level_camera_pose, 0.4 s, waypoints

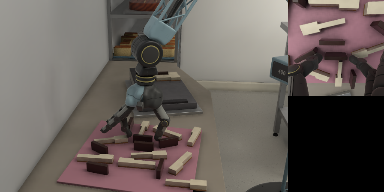R -6 563 1031, -4 100 1, -98 -4 21, 73, tips 0 -49 176, 30 122 159, 0 47 178, -30 122 159. Base. Camera 610, 0 39 92, 100 0 0
R499641508496600501402496521073t500500500i500500500m500500500r500500500 B500500500

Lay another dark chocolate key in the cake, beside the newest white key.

R499641508496600501402496521065t500507500i500503497m500495500r500503497
